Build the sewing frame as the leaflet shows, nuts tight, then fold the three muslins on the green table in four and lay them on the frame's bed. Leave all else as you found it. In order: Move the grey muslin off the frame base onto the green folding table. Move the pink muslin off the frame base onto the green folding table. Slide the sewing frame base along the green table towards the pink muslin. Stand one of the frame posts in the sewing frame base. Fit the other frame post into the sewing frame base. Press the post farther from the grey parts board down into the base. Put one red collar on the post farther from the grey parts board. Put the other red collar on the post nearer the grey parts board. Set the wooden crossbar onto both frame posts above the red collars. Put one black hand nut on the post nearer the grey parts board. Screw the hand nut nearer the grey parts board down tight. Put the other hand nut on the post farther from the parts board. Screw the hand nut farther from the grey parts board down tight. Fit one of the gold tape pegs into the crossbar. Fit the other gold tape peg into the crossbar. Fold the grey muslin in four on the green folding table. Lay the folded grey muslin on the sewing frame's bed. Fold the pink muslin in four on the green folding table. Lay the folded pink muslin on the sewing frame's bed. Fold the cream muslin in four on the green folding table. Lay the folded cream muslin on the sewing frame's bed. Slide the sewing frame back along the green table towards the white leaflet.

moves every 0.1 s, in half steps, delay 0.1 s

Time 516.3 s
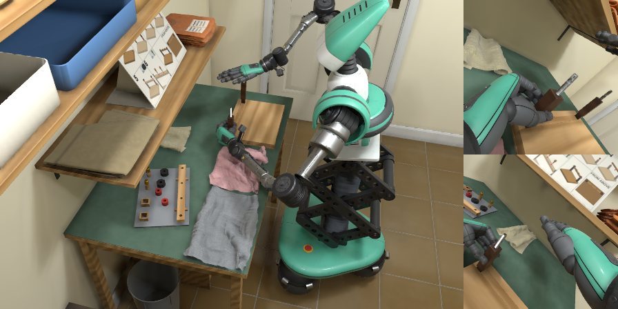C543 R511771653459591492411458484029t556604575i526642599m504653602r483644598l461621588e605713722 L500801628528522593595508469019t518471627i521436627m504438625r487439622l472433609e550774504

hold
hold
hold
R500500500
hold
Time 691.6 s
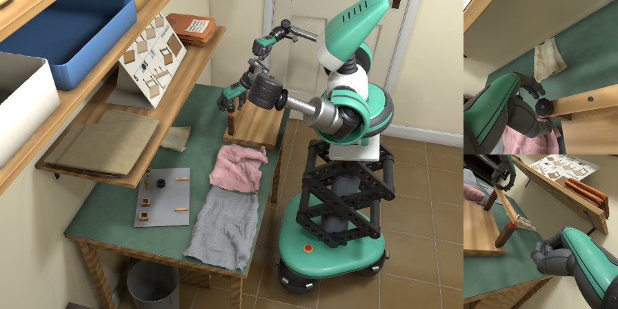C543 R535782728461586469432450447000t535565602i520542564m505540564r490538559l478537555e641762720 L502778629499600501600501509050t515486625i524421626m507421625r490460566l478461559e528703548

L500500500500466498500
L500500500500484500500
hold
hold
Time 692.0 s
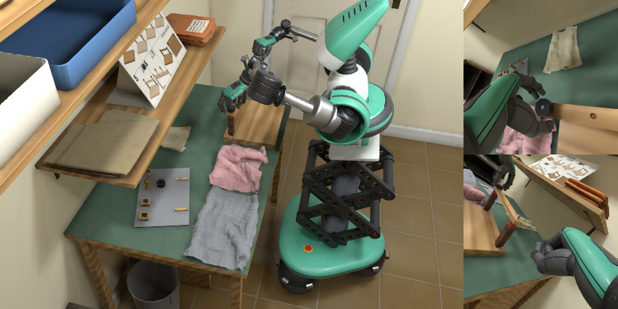C543 R535782728461586468432450447000t535565602i520542564m505540564r490538559l478537555e641762720 L502779629500600500594500534050t515486625i524421626m507421625r490460566l478461559e528704555

L500498500500500500500t500497499i500504499m500502500
Lt500495499i500506499m500505500
Lt500495500i500505500
Lt500496500i500504500m500505500
Lt500496500i500504500m500505500
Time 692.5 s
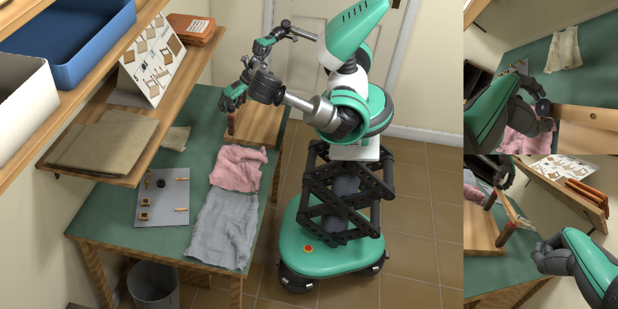C543 R535782728461586468432450447000t535565602i520542564m505540564r490538559l478537555e641762720 L502778629500600500594500534042t515482624i524426625m507425625r490460566l478461559e528704555

Lt500496500i500505500m500505500
Lt500496500i500504500m500505500
Lt500496500i500504500m500505500
Lt500501500i500505500m500502500
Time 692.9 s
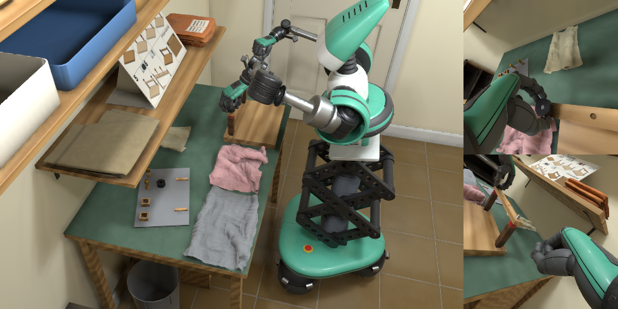C543 R535782728461586468432450447000t535565602i520542564m505540564r490538559l478537555e641762720 L502778629500600500594500534032t515478624i524431625m507430625r490460566l478461559e528704555

L502500498t500498500i499501500
Lt501493499i499502500m500502499r500499499l501500499
Lt501488498i499502499m499503499r500500497l501500497
L500500500t501491498
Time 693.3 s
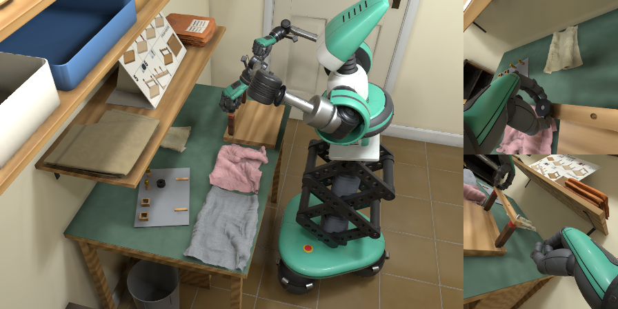C543 R535782728461586468432450447000t535565602i520542564m505540564r490538559l478537555e641762720 L502778629500600500594500534030t515477624i524432626m507432625r490460565l479461559e528704555

Lt500491498i500504499m500504499r500500497
Lm500505499r500500497l501499497
Li499505499
Lr500500497
L500500500500502500500t500491498r500500497l500500498
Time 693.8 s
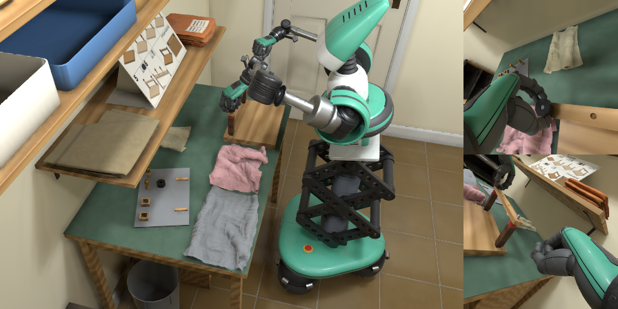C543 R535782728461586468432450447000t535565602i520542564m505540564r490538559l478537555e641762720 L502778629500600500594500534029t515477624i524432625m506432625r490460561l479460554e528704555

L500500500500516500500t500490498l500500498e502492488
L500500500500532500500r500499498
L502500500500540500500r500499498l500499499
L502500500500542500500m500505498l500499499
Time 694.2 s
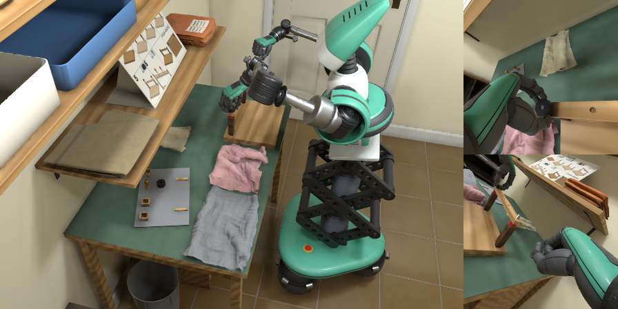C543 R535782728461586468432450447000t535565602i520542564m505540564r490538559l478537555e641762720 L502778629499600500598501520029t515477624i523432625m506432625r490460558l479460552e528703553

L500500500500540500500i500505499r500499499
L500500500500540500500t500489498l500499499
L500500500500542500500r499499499e502500461
L502500500502542500500
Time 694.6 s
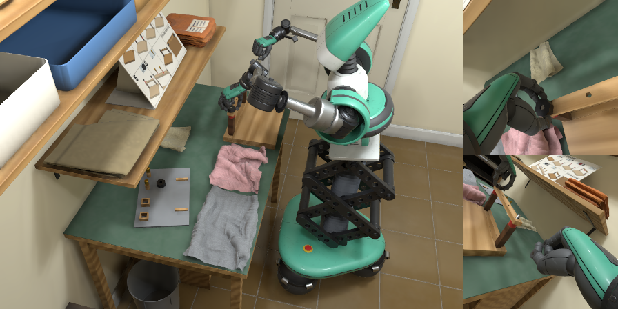C543 R535782728461586468432450447000t535565602i520542564m505540564r490538559l478537555e641762720 L502778629499600500600501491029t515476624i524433625m506432625r490459557l478459551e528704545

L500500500502540500500i499505499r499499499
L500500500500540500500t500488498i499506499r500498499
L500500500500542500500
L500500500500542500500e503508467
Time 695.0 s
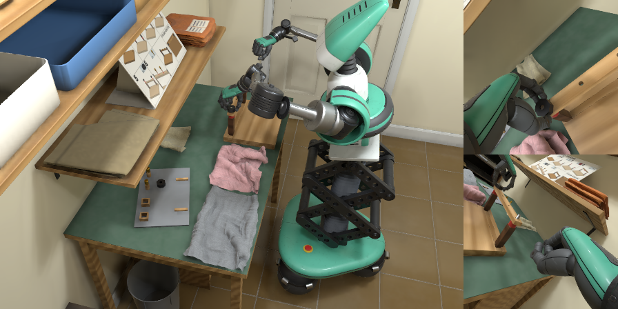C543 R535782728461586468432450447000t535565602i520542564m505540564r490538559l478537555e641762720 L502778629499600500593501462029t515476624i524433625m506432625r490457556l478458551e528705537

L500500500500540500500
L500500500500540500500
L500500500500540500500
L500500500500542500500
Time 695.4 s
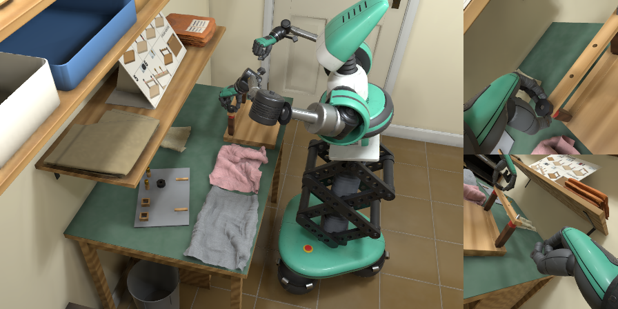C543 R535782728461586468432450447000t535565602i520542564m505540564r490538559l478537555e641762720 L502778629500600500578500437029t515476625i524433626m506432625r490457556l478458551e529707531

L500500500500542500500
L500500500502540500500e501512482
L500500500500540500500
L500500500500542500500
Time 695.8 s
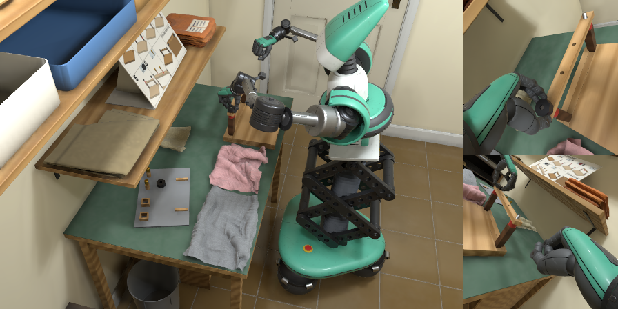C543 R535781728461586469432450447000t535565602i520542564m505540564r490538559l478537555e641762720 L502778629500600501556501417029t515476625i524433626m506432625r490457556l478458551e529710526

L500502500500542500500
L500502500500542500500
L500500500500542500500
L500500500500542500500
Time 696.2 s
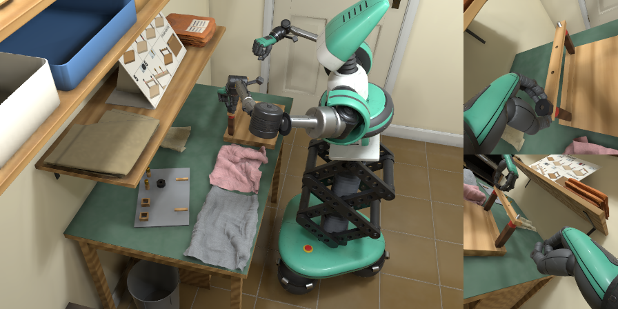C543 R535782728461586469432450447000t535565602i520542564m505540564r490538559l478537555e641762720 L502778629500600500529500404029t515476625i524433626m506432625r490457556l478458551e528714524

L498502500500540500500
L498502500500540500500
L498500500500542500500
L500500500500542500500
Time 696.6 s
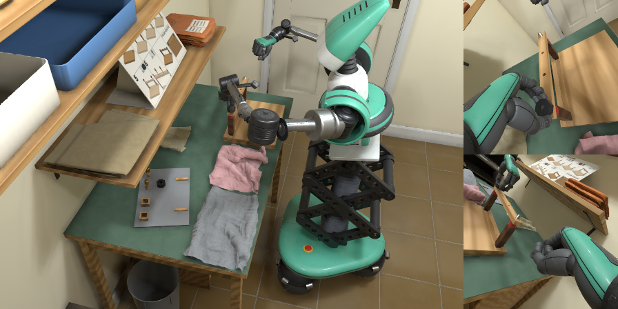C543 R535782728461586469432450447000t535565602i520542564m505540564r490538559l478537555e641762720 L502778629501600500501500400029t515476625i524433626m506432625r490457556l478458551e526721525

L500502500500542502500e491518520
L500502500500542502500
L498500500498542500500
L498500500498538500500
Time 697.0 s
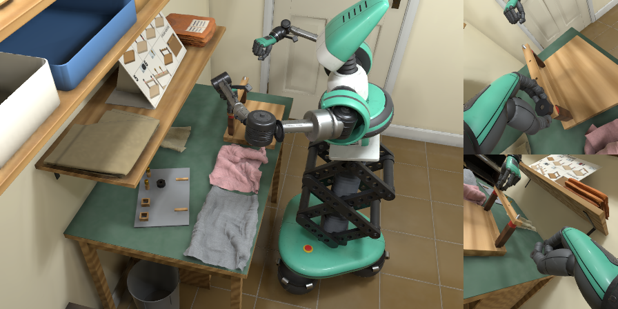C543 R535782728461586469432450447000t535565602i520542564m505540564r490538559l478537555e641762720 L502778629500600501471501404029t515476625i524433626m506432625r490457556l478458551e524726528

L498502500500524500500
L500500500500510500500
hold
hold
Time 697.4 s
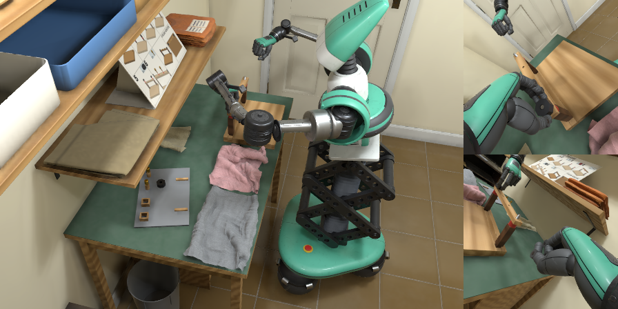C543 R535782728461586469432450447000t535565602i520542564m505540564r490538559l478537555e641762720 L502778629501600500458500409029t515476625i524433626m506432625r490457556l478458551e523728532

Lt499491498i499504499m500504499
Lt500497500i500502500m500501500
Lt500501500i500499500m500499500
Lt500501500i500499500m500499500
Lt500502500i500498500m500498500
Lt500502500i500497500m500497500
Lt500505500i500493500m500494500r500501501l500501501
L500500500t500508500i500490500m500491500r500501502
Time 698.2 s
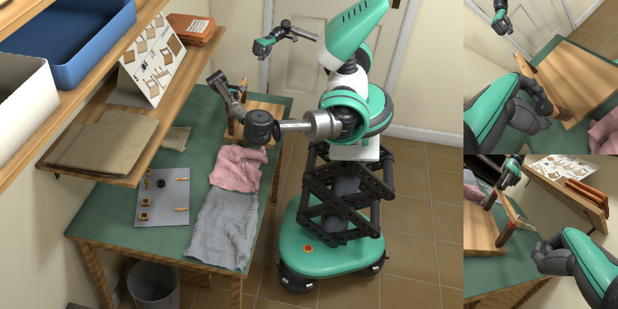C543 R535782728461586468432450447000t535565602i520542564m505540564r490538559l478537555e641762720 L502778629500600500458500409035t515479625i524429626m506429625r490457556l478458551e523728532

Lt500506500m500493500r500502506l501502505
Li500496500r500501504l501501504
Lr500501507l501502504
Lr500501505l500501504
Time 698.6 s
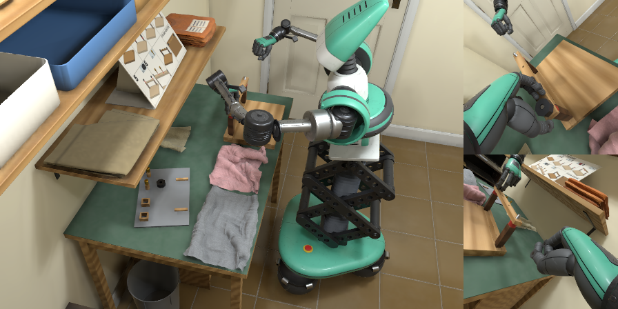C543 R535782728461586468432450447000t535565602i520542564m505540564r490538559l478537555e641762720 L502779629500600500458500409050t515486625i524421626m506421625r490459561l479460555e523728532

Ll500500504
hold
Lr500500501
hold
hold
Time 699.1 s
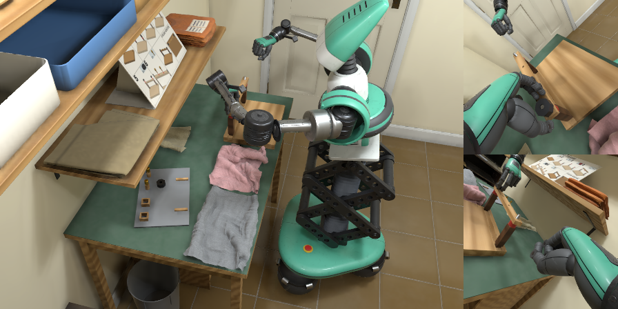C543 R535782728461586468432450447000t535565602i520542564m505540564r490538559l478537555e641762720 L502778629500600500458500409050t515486625i524421626m506421625r490460566l478461560e523728532

L500498500500484500500
L500498500500466500500
L502498498502452500500e511474468
L502498498502444500500
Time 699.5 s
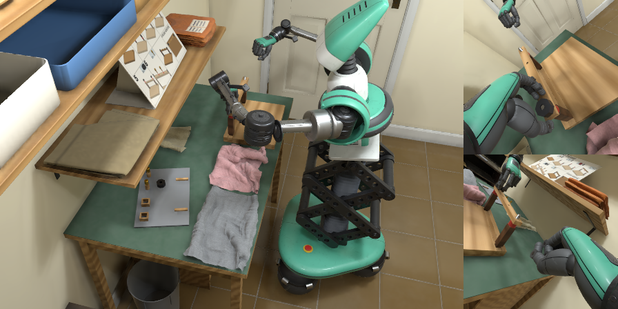C543 R535782728461586468432450447000t535565602i520542564m505540564r490538559l478537555e641762720 L502779629501600500472500404050t515486625i524421626m506421625r490460566l478461560e524727530

L502498500500438500500
L502500500500432500500
L502498500500428500500e517438491
L502498500502424500500
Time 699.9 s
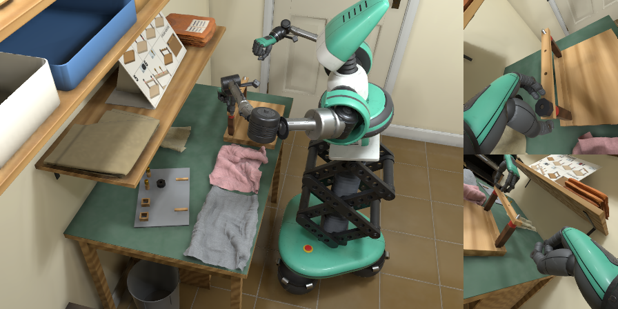C543 R535782728461586468432450447000t535565602i520542564m505540564r490538559l478537555e641762720 L502779629500600500517500402050t515486625i524421626m506421625r490460566l478461560e526719524

L502498502502422500500
L502502500500418500500e509452531
L500498500500416500500
L500498500500418500500
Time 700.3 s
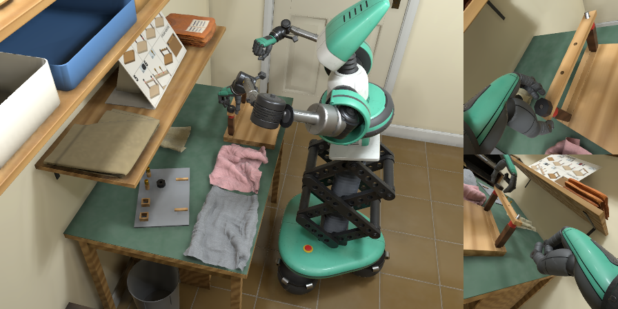C543 R535782728461586469432450447000t535565602i520542564m505540564r490538559l478537555e641762720 L502779629500600500567500426050t515486625i524421626m506421625r490460566l478461560e529708527

L500496500500420500500e499474557
L500500500500420500500
L500498500500422500500e501478573
L500500500500428500500
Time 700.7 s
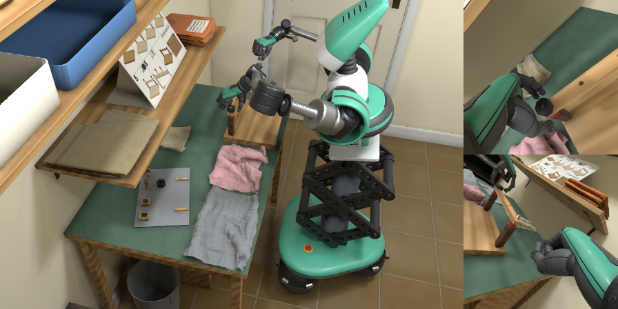C543 R535781728461586469432450447000t535565602i520542564m505540564r490538559l478537555e641762720 L502779629500600501596501473050t515486625i524421626m506421625r490460566l478461560e529702538

L498498500498434500500
L500502500498440498500
L500500500500448500500e504498550
L502500500500456500500
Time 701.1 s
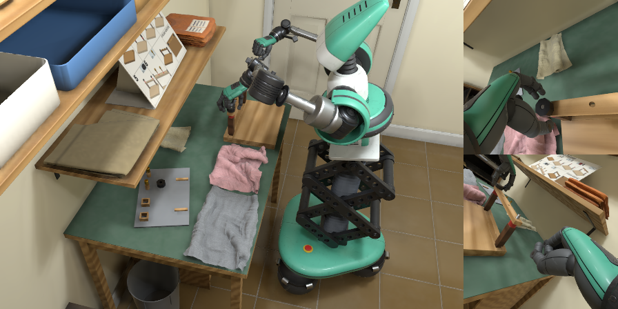C543 R535782728461586469432450447000t535565602i520542564m505540564r490538559l478537555e641762720 L502779629500600500598500519050t515486625i524421626m506421625r490460566l478461560e529701551

L502498500500474500500
hold
hold
hold
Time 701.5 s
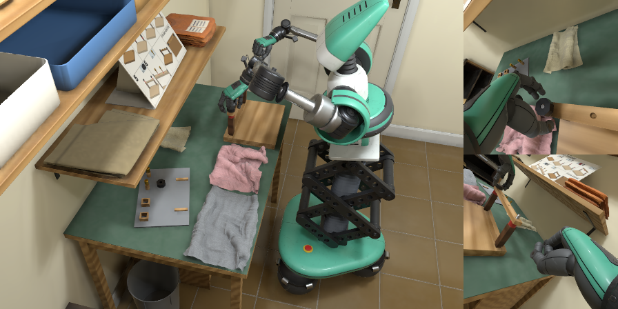C543 R535782728461586468432450447000t535565602i520542564m505540564r490538559l478537555e641762720 L502778629500600500594500534050t515486625i524421626m506421625r490460566l478461560e530701556

Lt500495500i500506500m500505500
L500500500
Lt500495500i500506500m500505500
Lt500495500i500507500m500505500
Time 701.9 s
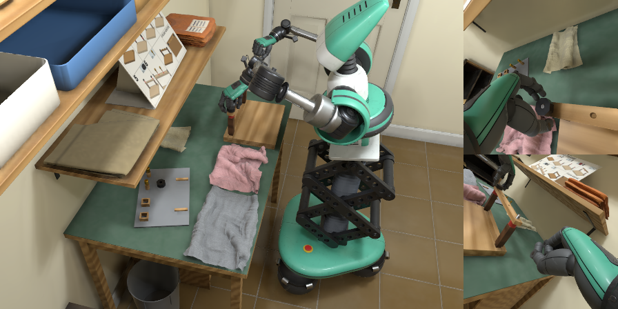C543 R535782728461586468432450447000t535565602i520542564m505540564r490538559l478537555e641762720 L502779629500600500594500534042t515482625i524426626m506425625r490460566l478461560e530701556

Lt500495500i500507500m500505500
Lt500495500i500507500m500505500
Lt500494500i500502500m500505500
Lt500499499i499501499m500505500
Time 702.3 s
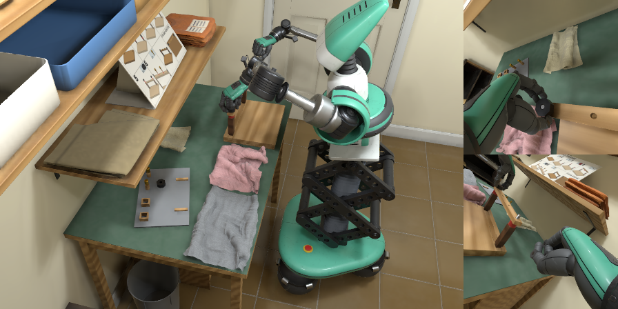C543 R535782728461586468432450447000t535565602i520542564m505540564r490538559l478537555e641762720 L502779629500600500594500534031t515478625i524431626m506431625r490460566l478461560e530701556

Lm500505500
Lt500494499i499506499m500502499
Lt501489498i500508499m500502498r500500498l501500498
Lt501488498r500500497
Lm500503499l501500497
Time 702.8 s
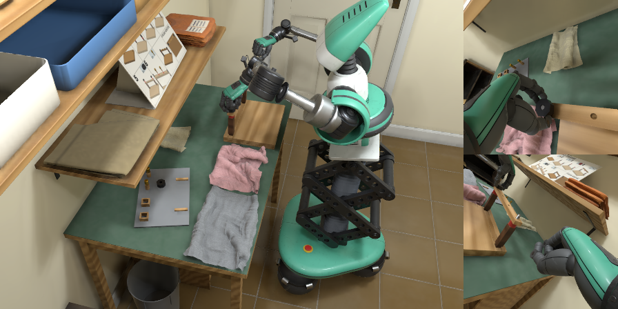C543 R535782728461586468432450447000t535565602i520542564m505540564r490538559l478537555e641762720 L502779629500600500594500534029t515477625i524432626m506433625r490460565l479461559e530701556

Lr500500497
Lr500500497l500500498
Ll500500498
Lr500500497l500500498
L500498500500508500500
